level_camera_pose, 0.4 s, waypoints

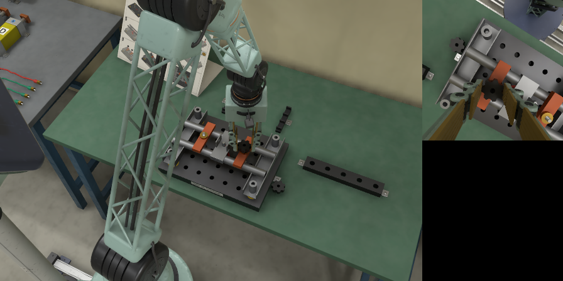R 59 1220 843, 0 100 0, -100 0 5, 44. Base. Camera 1368, -3 82 57, 100 4 0
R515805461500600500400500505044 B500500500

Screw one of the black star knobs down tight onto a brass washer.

R515805461500600500424500565033
